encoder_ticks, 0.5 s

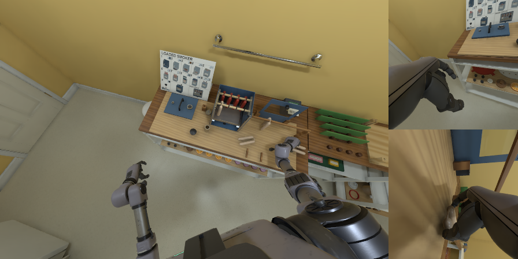R joints -5 32 28 -60 -35 86, 190 -754 30, -45 -60 -66, 73 -67 11, 35, tips 15 11 125, 23 77 125, 5 43 69, -12 41 61, -27 39 55. L joints -22 1 114 11 -54 10, 362 237 126, 2 -27 -96, -99 -13 1, 36, tips 15 -11 124, 24 -81 126, 5 -43 74, -11 -40 66, -27 -38 59. Torso joints 708. Base. Camera 213 -19 935, 34 -12 -93, -33 -94 0
1994,2415,2361,1364,1646,3023,35,15,11,125,23,77,125,5,43,69,-12,41,61,-27,39,55,1803,2064,3343,2170,1430,2166,36,15,-11,124,24,-81,126,5,-43,74,-11,-40,66,-27,-38,59,708,0,0,2048

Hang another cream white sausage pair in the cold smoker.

1887,2455,2540,1538,1615,2927,20,15,15,124,23,73,125,5,43,69,-11,41,61,-27,39,55,1802,2063,3343,2170,1430,2166,36,15,-10,124,23,-81,126,5,-43,74,-11,-40,65,-27,-38,59,708,0,0,2048
